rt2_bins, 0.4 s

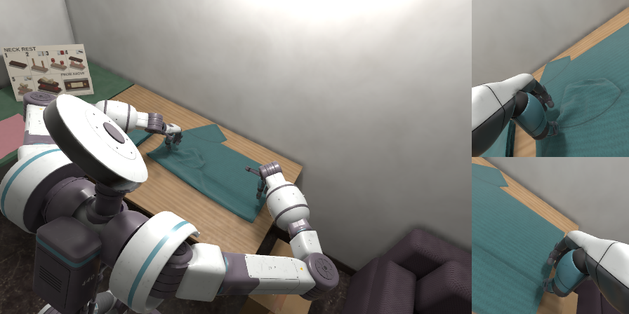R 732 -254 875, -18 0 -98, 98 1 -18, 36, tips 21 30 153, 30 86 155, 6 86 155. L 750 293 855, 1 0 -100, -100 1 -1, 36, tips 22 -30 153, 30 -86 154, 6 -87 155. Base. Camera -182 -416 2027, 65 24 -72, 48 -86 15

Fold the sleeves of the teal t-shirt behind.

0 128 128 128 128 128 128 179 128 128 128 128 128 128 128 128 128 123 132 125 128 128 131 178 128 128 128 128 128 128 128 128 128 128 128 128
